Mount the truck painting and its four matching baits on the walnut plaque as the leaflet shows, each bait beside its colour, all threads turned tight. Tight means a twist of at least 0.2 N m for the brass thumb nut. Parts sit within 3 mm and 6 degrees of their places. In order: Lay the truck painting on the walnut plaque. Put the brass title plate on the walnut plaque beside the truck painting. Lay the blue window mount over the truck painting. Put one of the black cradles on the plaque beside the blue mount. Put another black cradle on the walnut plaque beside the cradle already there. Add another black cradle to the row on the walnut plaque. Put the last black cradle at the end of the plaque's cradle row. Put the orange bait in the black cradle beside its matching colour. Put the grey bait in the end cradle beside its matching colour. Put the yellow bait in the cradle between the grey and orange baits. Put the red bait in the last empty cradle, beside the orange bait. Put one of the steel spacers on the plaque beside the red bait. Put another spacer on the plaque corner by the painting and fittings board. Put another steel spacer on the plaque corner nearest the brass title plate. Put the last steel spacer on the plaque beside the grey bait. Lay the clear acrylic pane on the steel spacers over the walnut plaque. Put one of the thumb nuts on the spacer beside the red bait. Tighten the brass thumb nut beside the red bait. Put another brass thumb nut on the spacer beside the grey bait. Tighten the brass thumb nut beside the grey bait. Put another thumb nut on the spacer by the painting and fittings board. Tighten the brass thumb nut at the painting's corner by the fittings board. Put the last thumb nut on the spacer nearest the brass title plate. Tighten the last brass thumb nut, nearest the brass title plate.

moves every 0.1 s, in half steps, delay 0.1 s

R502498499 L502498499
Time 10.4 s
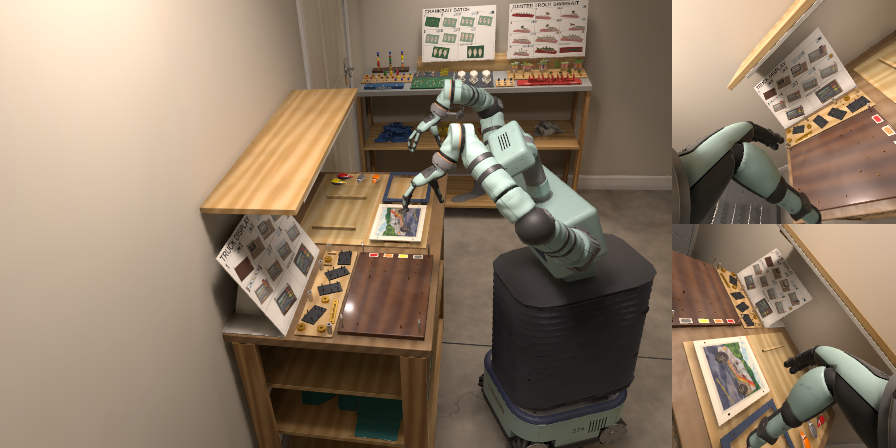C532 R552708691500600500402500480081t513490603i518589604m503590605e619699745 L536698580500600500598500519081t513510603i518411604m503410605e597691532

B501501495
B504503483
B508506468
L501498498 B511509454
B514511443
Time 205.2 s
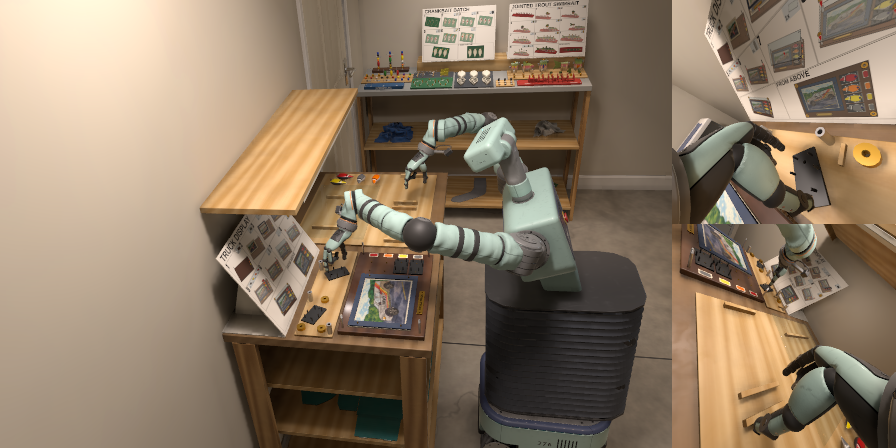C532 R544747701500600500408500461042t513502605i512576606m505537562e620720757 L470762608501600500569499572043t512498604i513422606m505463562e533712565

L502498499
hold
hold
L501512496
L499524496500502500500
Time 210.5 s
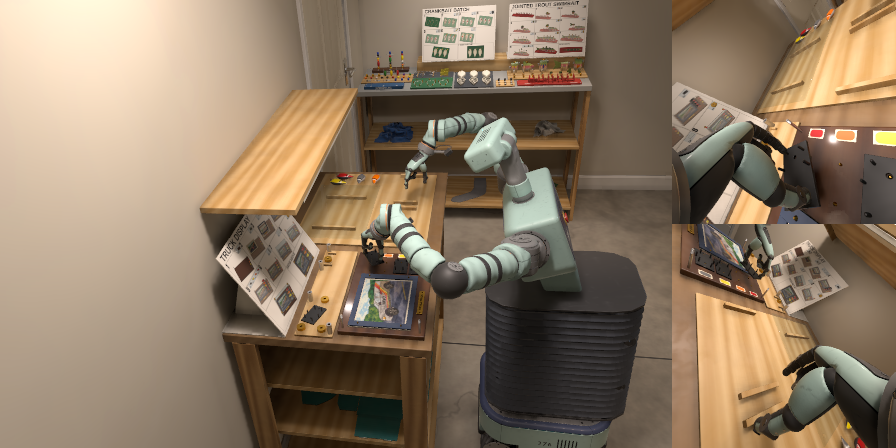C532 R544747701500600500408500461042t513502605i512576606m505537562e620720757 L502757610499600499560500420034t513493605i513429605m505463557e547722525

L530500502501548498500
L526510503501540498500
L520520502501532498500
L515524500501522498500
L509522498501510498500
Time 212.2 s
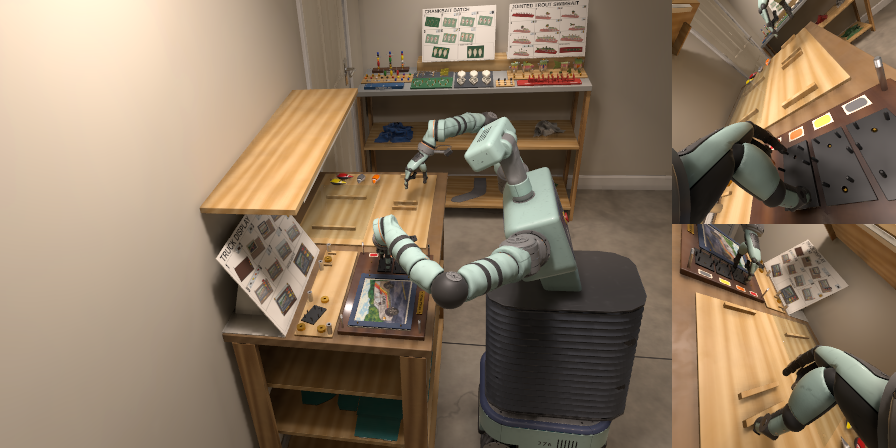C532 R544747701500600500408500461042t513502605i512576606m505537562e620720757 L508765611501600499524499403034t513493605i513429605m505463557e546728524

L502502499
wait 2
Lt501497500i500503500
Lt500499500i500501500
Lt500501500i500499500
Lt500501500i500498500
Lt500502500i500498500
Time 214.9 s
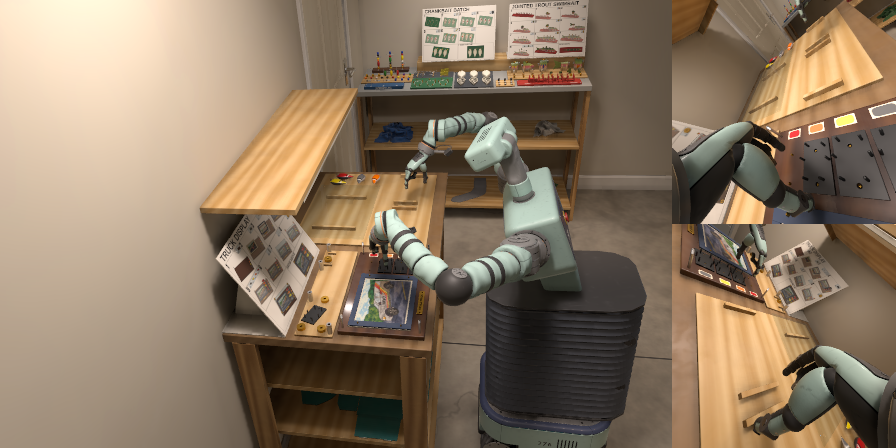C532 R544747701500600500408500461042t513502605i512576606m505537562e620720757 L503758605501600500552499415043t513499604i513423605m505463562e549723521

L458496459499436502500
L459498461499436502500
L460498459499438502500
L460498459499438502500e495488511
L460498459499436502500
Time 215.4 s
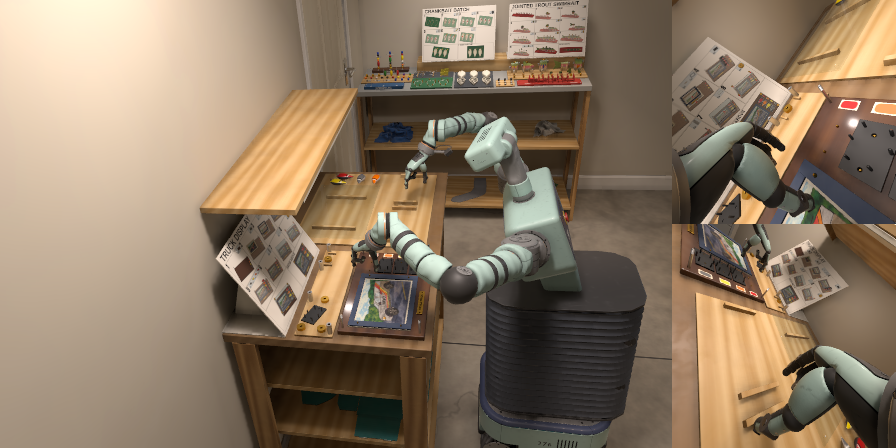C532 R544747701500600500408500461042t513502605i512576606m505537562e620720757 L490758594501600500591499459043t513499604i513423605m505463562e551721521

L459496461499436502500
L457496461498436501500
L460498459498438499500
L460498459498438501500
L460498459498436501500
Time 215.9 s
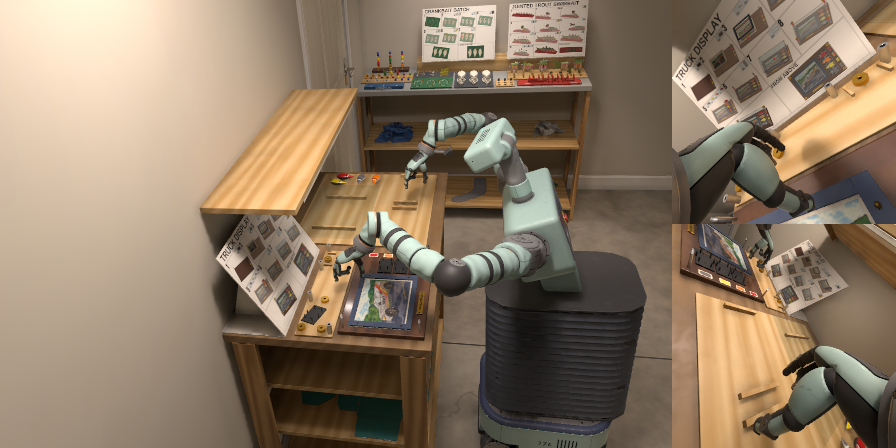C532 R544747701500600500408500461042t513502605i512576606m505537562e620720757 L478758583501600501598499519043t513499604i513423605m505463562e546719527

L459498461499436502500
L459498461499438502500
L460498459498438499500
L460498459498438499500
L460498464498440501500
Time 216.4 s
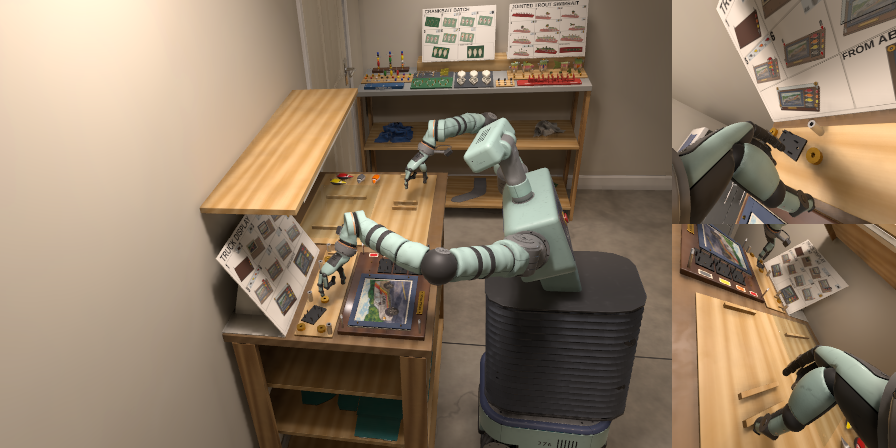C532 R544747701500600500408500461042t513502605i512576606m505537562e620720757 L466758571501600501569499572043t513499604i513423605m505463562e539717539

L464498467498444501500
L469500468498450501500
L475502472498456501500
L479506478498464501500
L482510482500472500500
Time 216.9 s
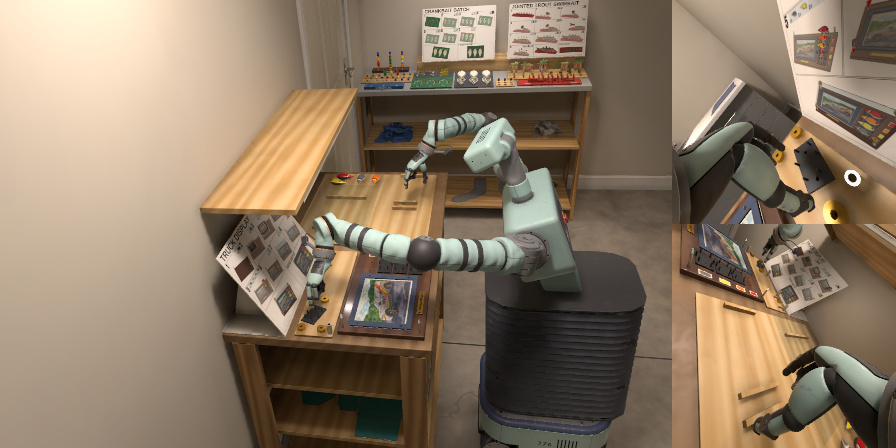C532 R544747701500600500408500461042t513502605i512576606m505537562e620720757 L456759563500600500527500596043t513499604i513423605m505463562e532720556

L489512488500480500500
L496514493498488501500
L501508496498494501500
hold
hold
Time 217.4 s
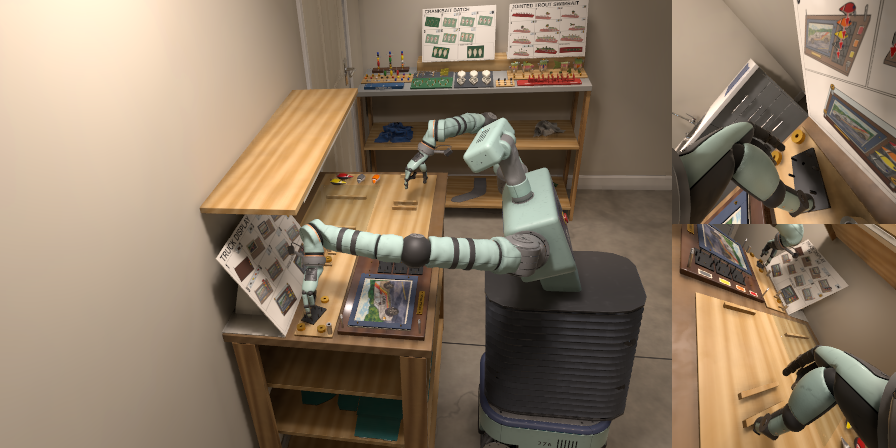C532 R544747701500600500408500461042t513502605i512576606m505537562e620720757 L453762560500600500513500599043t513499604i513423605m505463562e529724563

hold
hold
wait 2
L508498500
hold
hold
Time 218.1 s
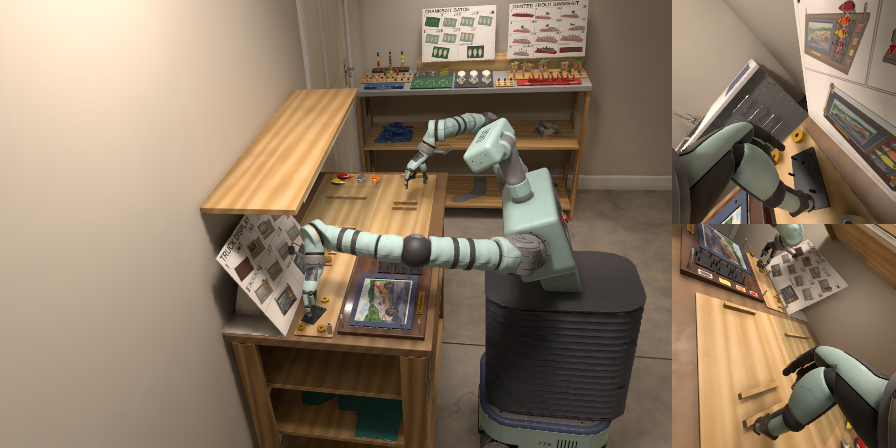C532 R544747701500600500408500461042t513502605i512576606m505537562e620720757 L453762561500600499514501599043t513499604i513423605m505463562e529723562

hold
L507512498502498501500
L507524496
L507524498
L506518500
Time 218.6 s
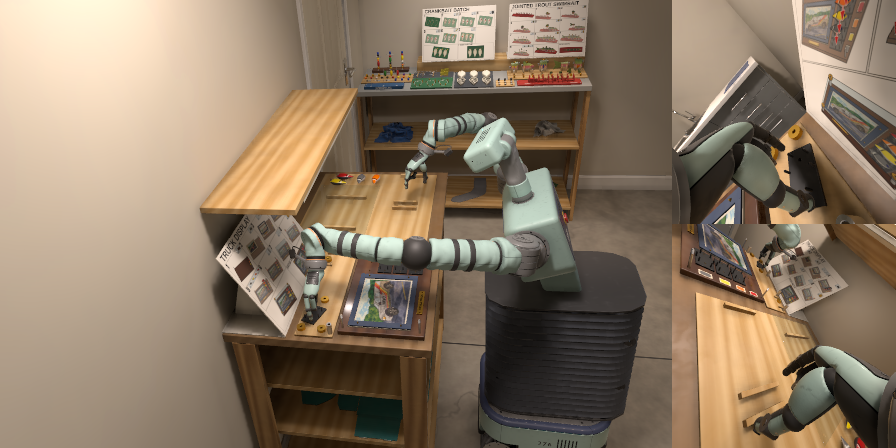C532 R544747701500600500408500461042t513502605i512576606m505537562e620720757 L454767560500600500513500599043t513499604i513423605m505463562e529725560

L504508499
hold
hold
L502500501
L501500502500502500500
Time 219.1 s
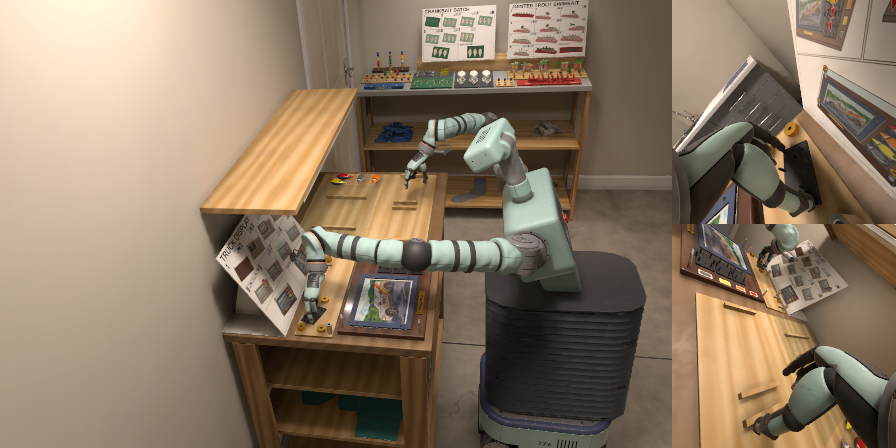C532 R544747701500600500408500461042t513502605i512576606m505537562e620720757 L454768560500600500513500599043t513499604i513423605m505463562e529726561

L501500502
hold
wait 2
Lt500495500i500505500
hold
Li500505500
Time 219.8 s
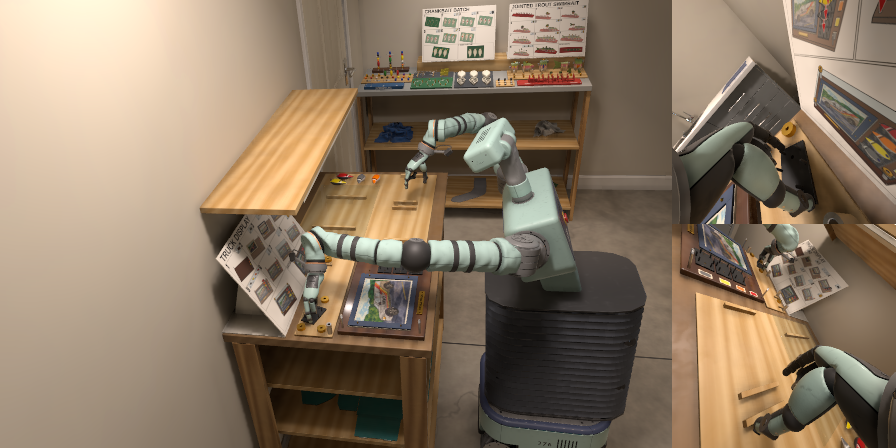C532 R544747701500600500408500461042t513502605i512576606m505537562e620720757 L453769561500600500514500599041t513498604i513424605m505463562e529726561

Lt500498500i500502500
Lt500497500i500504500m500500498
Lt500496500i500505500m500500497
hold
Lt500496500i500505500m500500498
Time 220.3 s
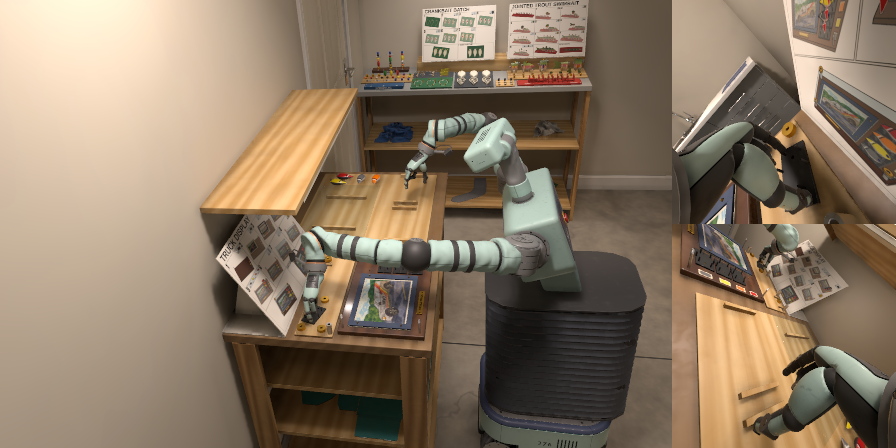C532 R544747701500600500408500461042t513502605i512576606m505537562e620720757 L453769561500600500514500599036t512494604i513428605m505463559e529726561

Lt500496500i500505500m500500498
hold
hold
L506484500500502500500
L508468502500506500500t501496500i501505500
L515452513500520500500t500496500
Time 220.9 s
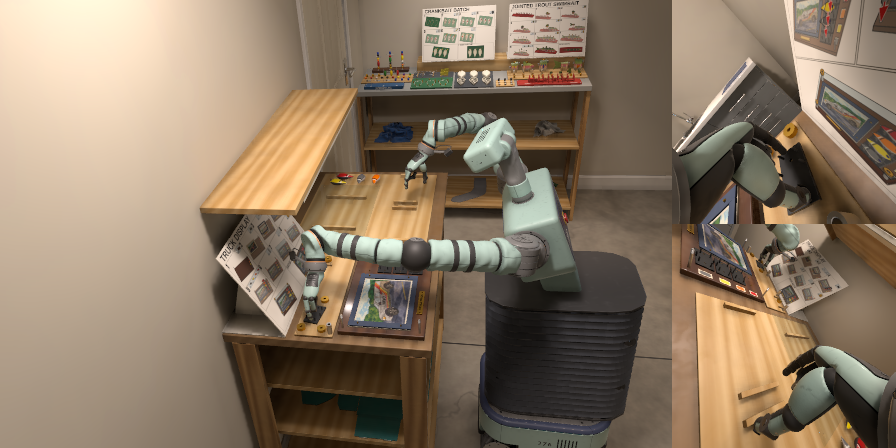C532 R544747701500600500408500461042t513502605i512576606m505537562e620720757 L453766561500600500516500599031t513491604i513432605m505463557e529724560

L526446524500536500500t500501500i500498500m500500505e520458460
L533456530500550500500
L525478522500536500500
hold
Li500499500
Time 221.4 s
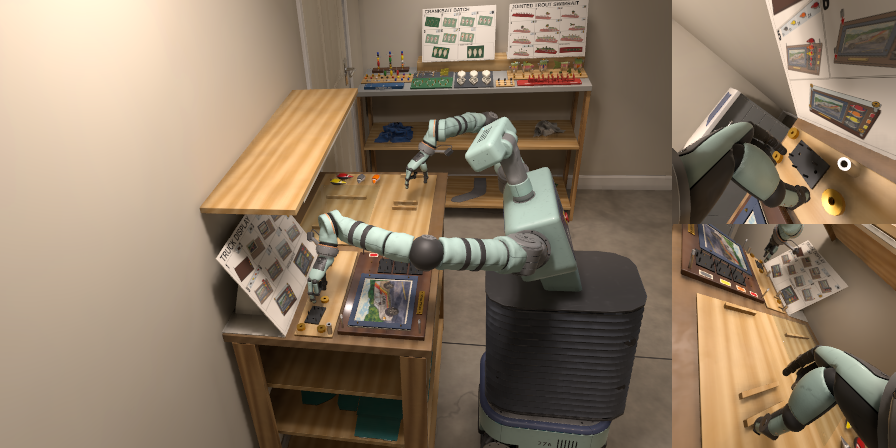C532 R544747701500600500408500461042t513502605i512576606m505537562e620720757 L459757567499600499544501590032t513491604i513430605m505463562e534717550

hold
hold
hold
B504495500
B512484501
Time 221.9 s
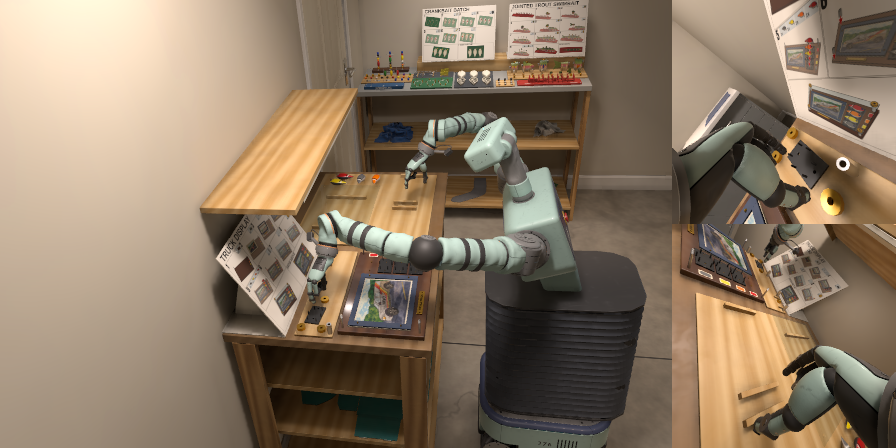C532 R544747701499600501408500461042t513502605i512576606m505537562e619720758 L458757567500600500544500590033t513492604i513430605m505463562e534717551

B520473502
B527465503
R499502510 B529461503
B527464502
B521473501
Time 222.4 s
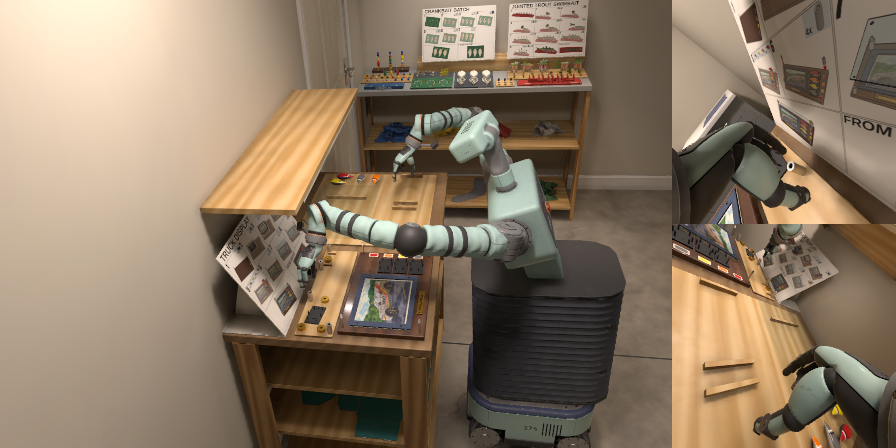C532 R532748723500600500408500460042t513502605i512576606m505537562e608720779 L448758588500600499543501590033t513492604i513430605m505463562e525717570

B511485501
hold
hold
hold
hold
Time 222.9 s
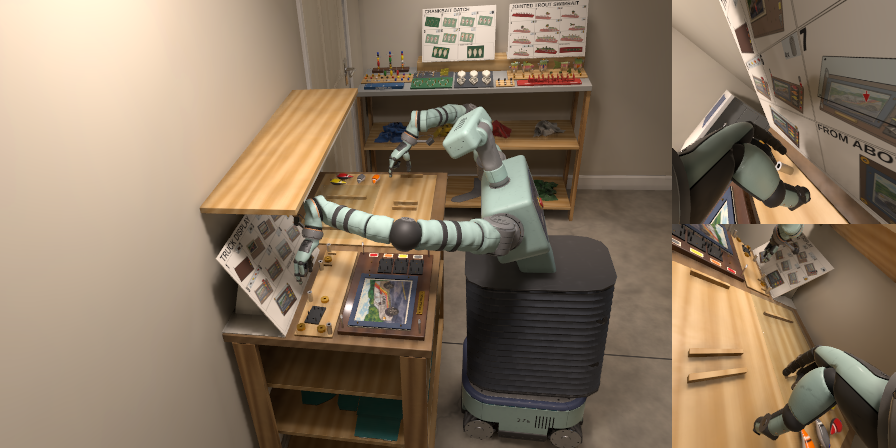C532 R532747725499600501408500460042t513502605i512576606m505537562e607720783 L448757590500600500543500591033t513492604i513430605m505463562e524717574

hold
hold
hold
hold
hold
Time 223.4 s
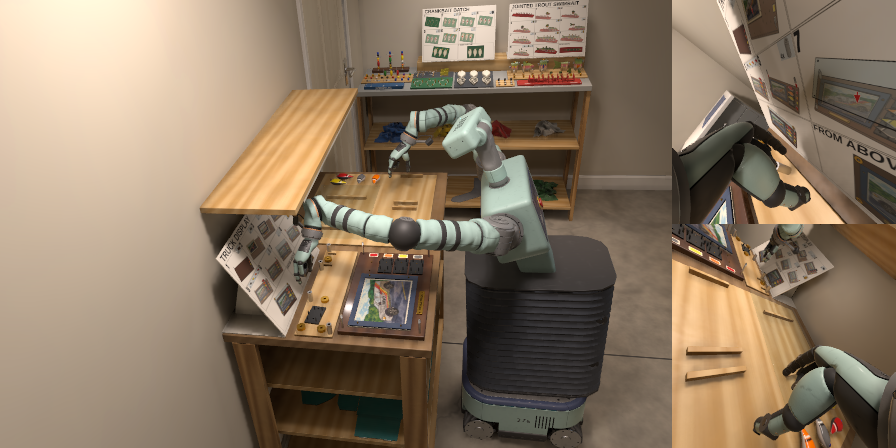C532 R531747725500600500408500460042t513502605i512576606m505537562e607720783 L447758590500600500543500590033t513492604i513430605m505463562e523717574

L502496499
L505490491500496500500t500506500i500494500
L508482479500490500500t500507500i500493500
L512484464500482500500
L516492452500476500500
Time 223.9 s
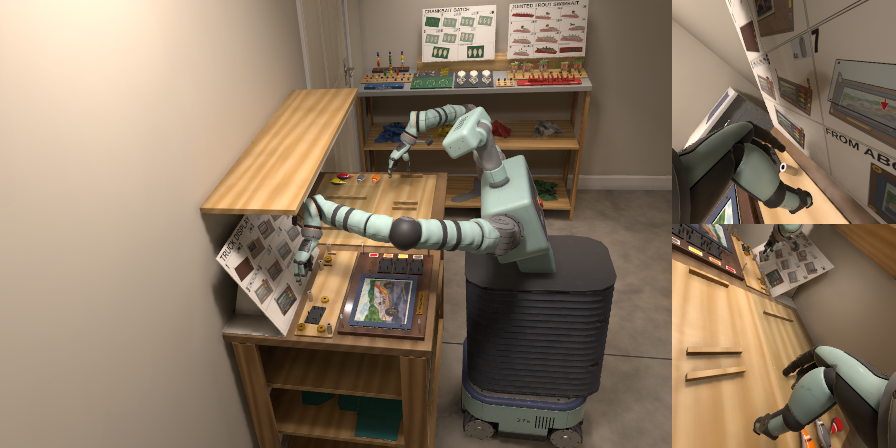C532 R531747726500600500408500460042t513502605i512576606m505537562e606720783 L448755586500600500535500594042t512497604i513423605m505463562e524716573

L516500442500470500500
L518504436500468500500
L517506438500470500500
L516506442500470500500
L516508451500474500500
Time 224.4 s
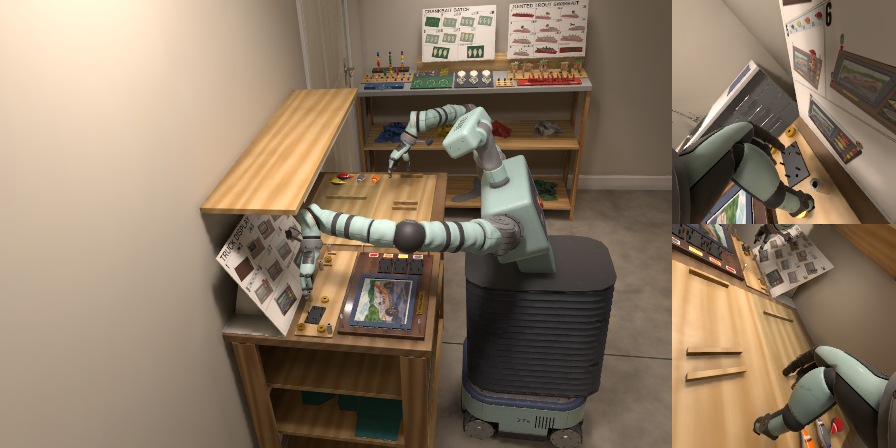C532 R531747725500600500408500460042t513502605i512576606m505537562e606720783 L452757570500600500507500600043t513499604i513423605m505463562e526716569

L514508458498478499500
L512510464498482499500
L511510470500484500500
L508512479500490500500
L508512488499494502500
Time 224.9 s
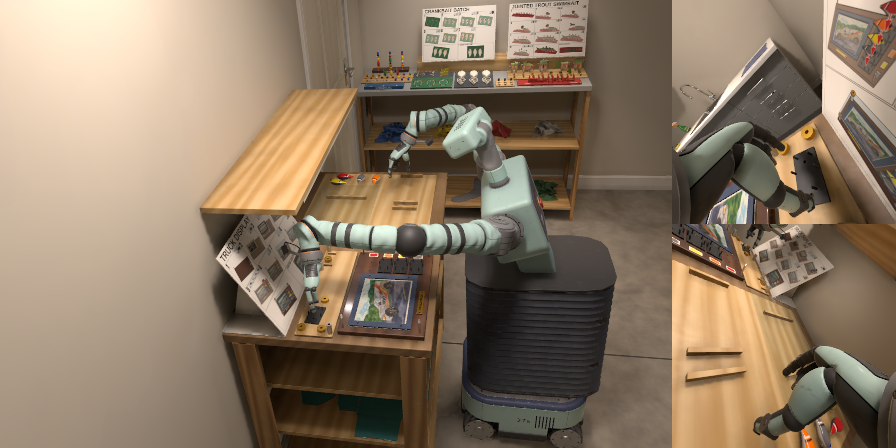C532 R531747725500600500408500460042t513502605i512576606m505537562e606720783 L454761560500600500491500600043t513499604i513423605m505463562e526718567

L506506493
hold
hold
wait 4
L501498502
hold
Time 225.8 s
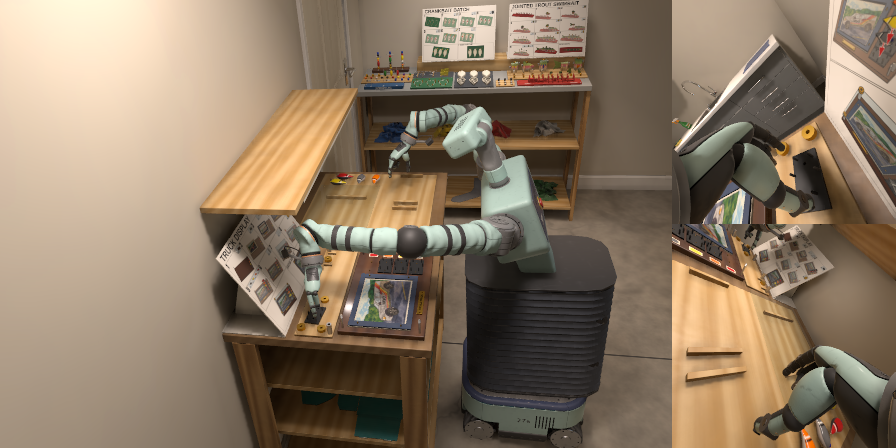C532 R531747725500600500408500460042t513502605i512576606m505537562e606720783 L455762560500600500490500599043t513499604i513423605m505463562e526718566

L502496501
hold
hold
L504510499500498500500
L503524497
L502526499
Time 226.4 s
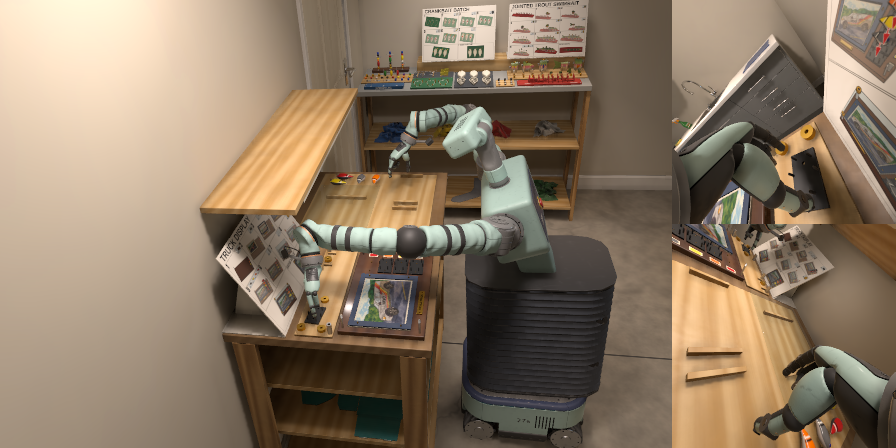C532 R531747725500600500408500460042t513502605i512576606m505537562e606720783 L454764560500600500489500599043t513499604i513423605m505463562e526720566

L504520499
hold
hold
L502496501
hold
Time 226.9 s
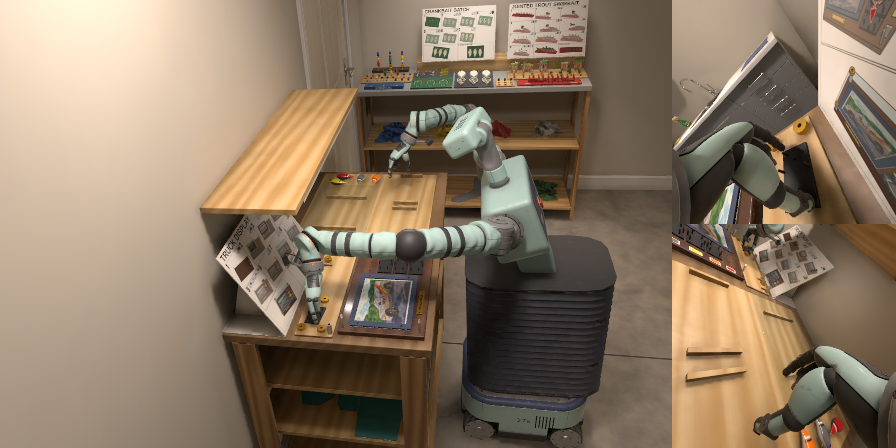C532 R531747725500600500408500460042t513502605i512576606m505537562e606720783 L454768560500600500489500599043t513499604i513423605m505463562e526721566

hold
Lt500497500i500504500
Lt500495500i500506500
Lt500495500i500506500
Lt500498500i500501500
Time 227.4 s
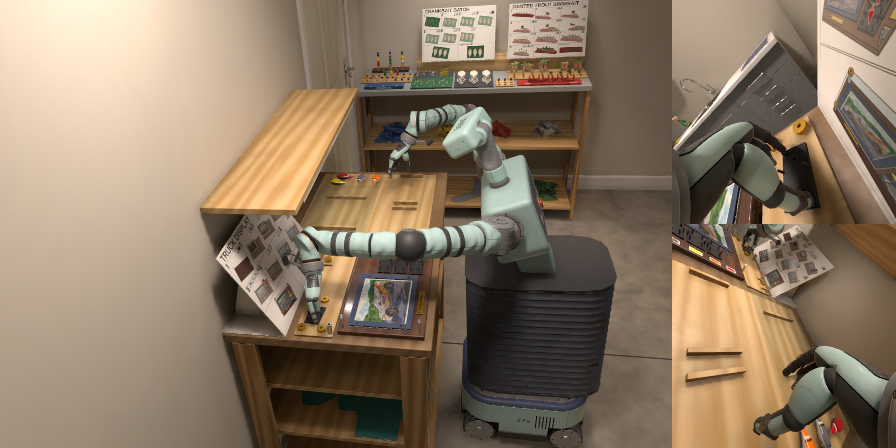C532 R531747725500600500408500460042t513502605i512576606m505537562e606720783 L454768560500600500489500599037t513495604i513428605m505463562e526721566

Lt500496500i500505500m500500499
Lm500500497
Lt500496500
Lt500495500i500505500m500500497
Lm500500498
Lm500500498
hold
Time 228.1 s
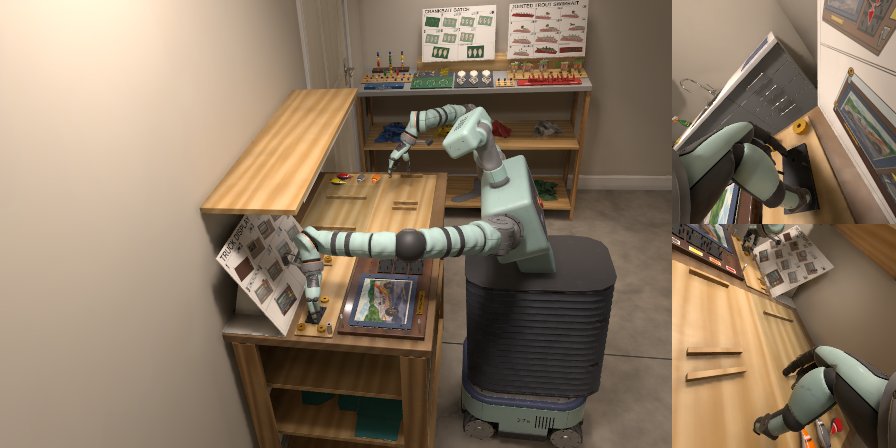C532 R531747725500600500408500460042t513502605i512576606m505537562e606720783 L454768560500600500489500599034t512493604i513430605m505463558e526721566

L504494499t501497500i501503500
L506484502501504498500i500502500
L509472507500510500500t500501500i500496500m500500505
L515466515500524500500
L515476513500522500500i500497500
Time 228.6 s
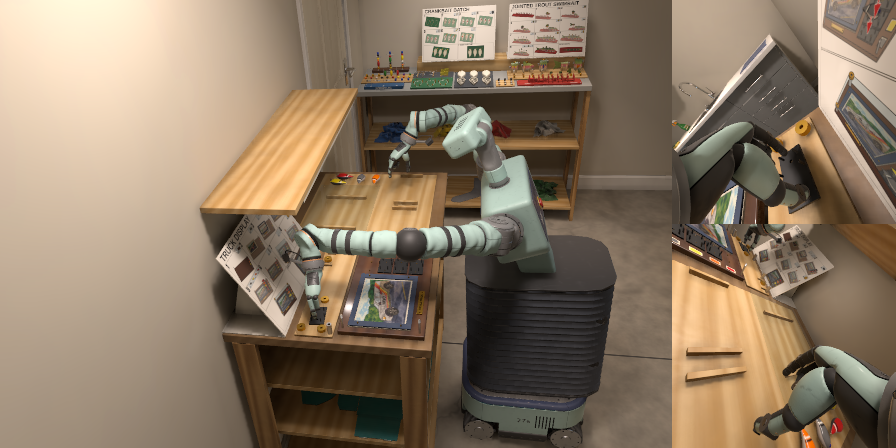C532 R531747725500600500408500460042t513502605i512576606m505537562e606720783 L455764561500600500495500600031t513491604i513431605m506463560e528718563

Lt500501500
L502498501
L502498501500500500500t500501500
L502488499500498500500t500506500i500494500
L501474496500496500500t500507500i500493500
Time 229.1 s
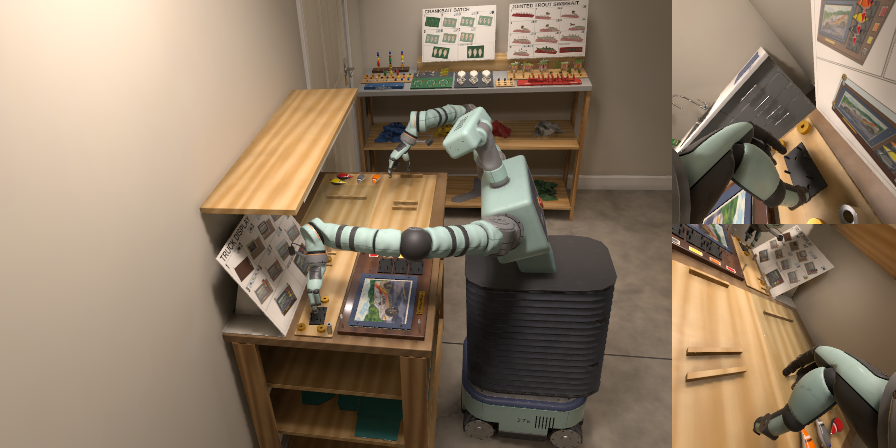C532 R531747725500600500408500460042t513502605i512576606m505537562e606720783 L456762562500600500502500600033t513492604i513429605m505463562e529717562

L499476496500490500500
L496486493500486500500
L496498493500486500500
L495506495500488500500
L499510496499492502500
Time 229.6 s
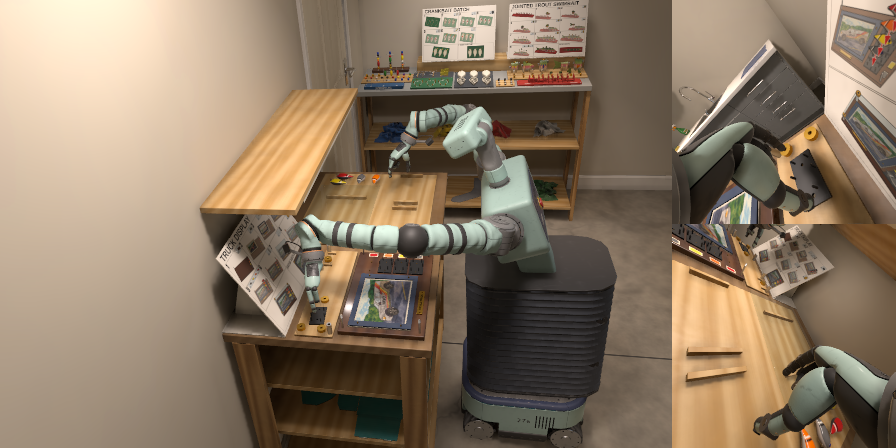C532 R531747726500600500408500460042t513502605i512576606m505537562e606720783 L455760560501600500491500600043t513499604i513423605m505463562e526718567

L503514497499496502500
L502510499500498500500
hold
hold
L504496499
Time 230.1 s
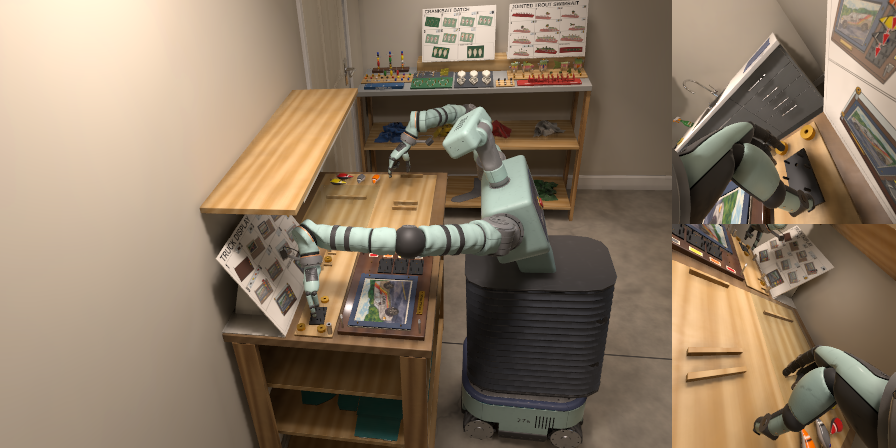C532 R531747725500600500408500460042t513502605i512576606m505537562e606720783 L454763560500600500488500599043t513499604i513423605m505463562e525719567

hold
hold
L507500498500494500500
L509506496500488500500
L511510497499486502500
L511514497499486502500
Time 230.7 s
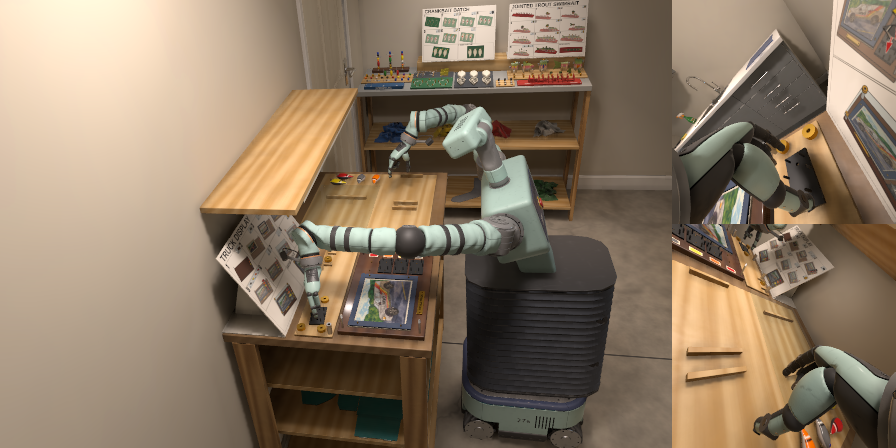C532 R531747725500600500408500460042t513502605i512576606m505537562e606720783 L455764559500600500482500598043t513499604i513423605m505463562e525719567

L509518496500490500500
L506518500
hold
L502500499
hold
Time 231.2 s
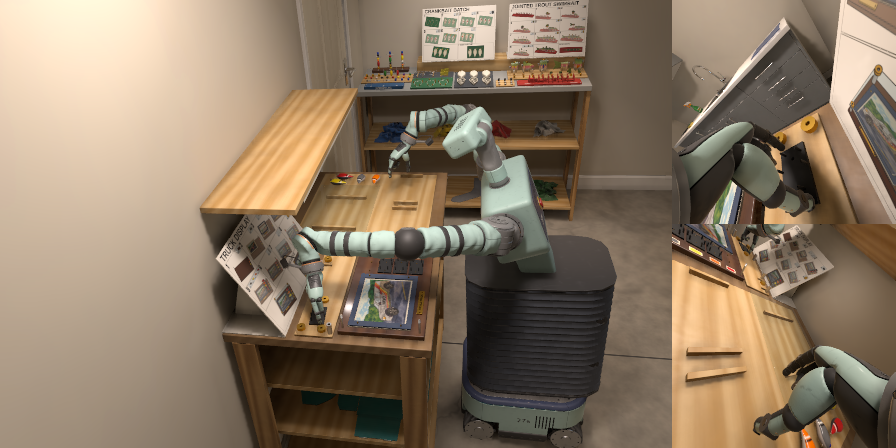C532 R531747725500600500408500460042t513502605i512576606m505537562e606720783 L456768559500600500477500597043t513499604i513423605m505463562e525721567

L504496501
hold
L506496500500494500500
L509498498500488500500
L507498498502490501500
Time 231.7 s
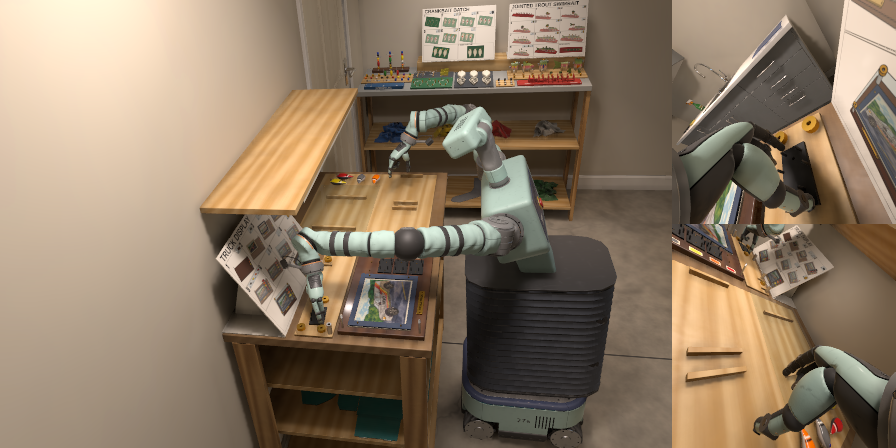C532 R531747725500600500408500460042t513502605i512576606m505537562e606720783 L457768559500600500472500596043t513499604i513423605m505463562e525721568

L504496499
hold
hold
L506498500498498499500
L506500500498496499500
L504498499
